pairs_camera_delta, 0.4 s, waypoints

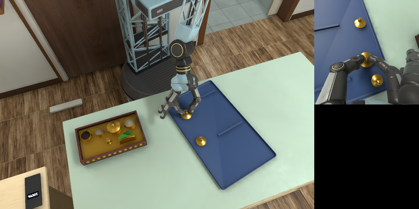R 132 26 1044, 11 92 37, -98 16 -9, 7, tips 0 -17 175, 30 114 166, 0 14 178, -30 114 166. Camera 948, -3 -53 -85

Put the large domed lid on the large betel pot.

position x=-31 y=-21 z=-45 rotation rx=+0.3 ry=+0.6 rz=+1.5 grip=-7 thumb thumb_x=+0 thumb_y=+11 thumb_z=-4 index index_x=+0 index_y=-10 index_z=+6 middle middle_x=+0 middle_y=-16 middle_z=-7 ring ring_x=+0 ring_y=-5 ring_z=+3
